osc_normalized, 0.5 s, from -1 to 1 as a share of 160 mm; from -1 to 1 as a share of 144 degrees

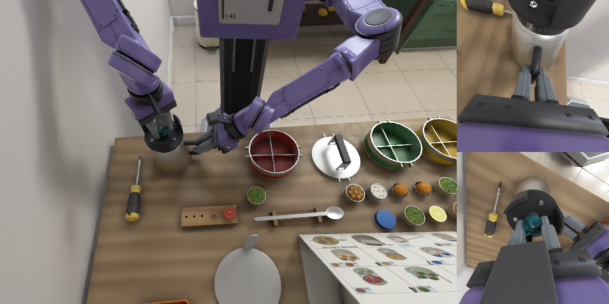R 536 -228 158, 0 0 -100, -66 75 0, 31. L 527 -141 60, 6 -76 -64, -100 -8 0, 14. Base. Camera 896 -50 674, -50 -1 -87, -3 100 1

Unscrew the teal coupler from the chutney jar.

[0.004, 0.003, 0.012, 0.000, 0.001, -0.219, 0.02, 0.000, 0.000, 0.000, 0.000, 0.000, 0.000, 1.00, 0.000, 0.000, 0.000]
